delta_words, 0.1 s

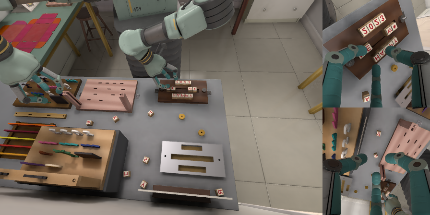R -374 360 270, 0 100 0, 26 0 97, 38, tips 0 -27 146, 24 13 147, -23 13 147. L 3 544 448, 56 83 -4, 83 -56 -6, 39, tips 0 27 147, 24 -13 147, -23 -14 147. Base. Camera 640, -6 87 49, 100 7 0

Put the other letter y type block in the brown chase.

R left 2 tipaway 0 open 1t500500500i500500500m500500500 L left 2 close 1t500500500i500500500m500500500 B501505506
